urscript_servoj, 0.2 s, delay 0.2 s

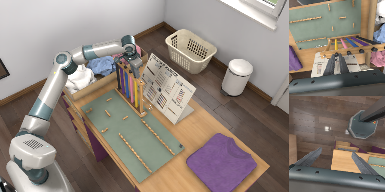R joints 31 109 -9 125 -63 99 -150, 332 -505 312, 0 0 -100, 0 100 0, 128. L joints 116 33 -102 66 104 -93 32, 752 297 347, 17 0 -99, 0 100 0, 17. Torso joints 657. Base. Camera 143 -552 1442, 39 49 -78, 79 -62 0
servoj([0.5419, 1.9026, -0.1512, 2.1758, -1.0967, 1.7300, -2.6134]) # right
rq_move(0) # right
servoj([2.0272, 0.5825, -1.7869, 1.1580, 1.8136, -1.6145, 0.5560]) # left
rq_move(222) # left
set_torso([0.657])
set_base([0.000, 0.000, 0.0000])

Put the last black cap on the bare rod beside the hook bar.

servoj([0.5376, 1.9016, -0.1486, 2.1753, -1.0979, 1.7293, -2.6127]) # right
servoj([2.0258, 0.5861, -1.7872, 1.1695, 1.8068, -1.6079, 0.5627]) # left
rq_move(200) # left
set_base([0.000, 0.000, -0.0005])
